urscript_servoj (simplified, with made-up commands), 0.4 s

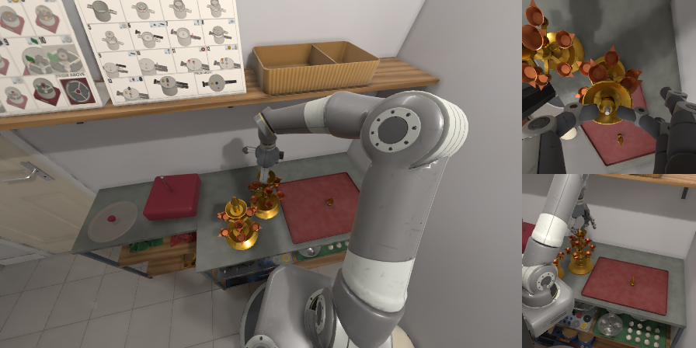R joints -2 31 43 101 -44 67 32, 506 309 288, 2 0 -100, 100 8 2, 27, tips 0 -28 158, 30 95 176, 0 22 161, -30 95 176. Torso joints 843. Base. Head 18 50. Camera 13 180 907, 61 19 -77, 30 -95 0
servoj([-0.0340, 0.5380, 0.7452, 1.7696, -0.7610, 1.1629, 0.5508])
rq_move(211)
set_thumb([0.000, -0.028, 0.158])
set_index([0.030, 0.095, 0.176])
set_middle([0.000, 0.022, 0.161])
set_ring([-0.030, 0.095, 0.176])
set_torso([0.843])
set_base([0.000, 0.000, 0.0000])
set_head([0.3080, 0.8806])

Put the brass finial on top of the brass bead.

servoj([-0.0125, 0.5029, 0.7608, 1.7563, -0.7408, 1.2065, 0.4965])
rq_move(183)
set_thumb([0.000, -0.034, 0.158])
set_index([0.030, 0.122, 0.159])
set_middle([0.000, 0.031, 0.160])
set_ring([-0.030, 0.122, 0.160])
set_base([0.000, 0.000, 0.0004])
